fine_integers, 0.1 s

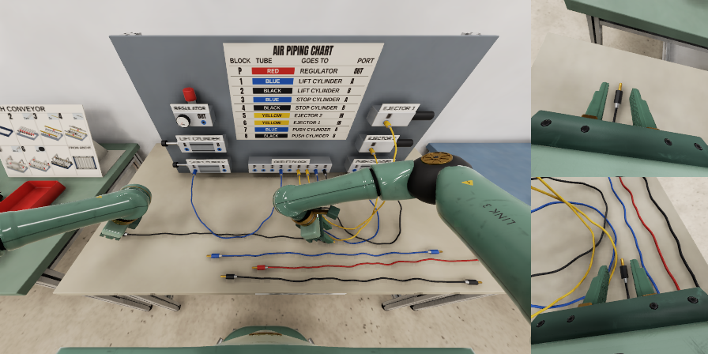R 391 -196 856, -8 -66 -74, -99 13 -1, 34. L 406 487 852, -1 68 -74, 100 0 -1, 34. Base. Head 0 47. Camera 142 0 1385, 68 0 -73, 0 -100 0
39129,-19610,85598,16609,-19018,6507,3424,40606,48687,85228,-17824,-17853,-6872,3411,0,0,0,12,8215

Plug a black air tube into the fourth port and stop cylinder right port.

39107,-19691,85487,16558,-19074,6469,3424,40571,48732,85131,-17847,-17843,-6884,3411,-9,-2,-1,14,8213
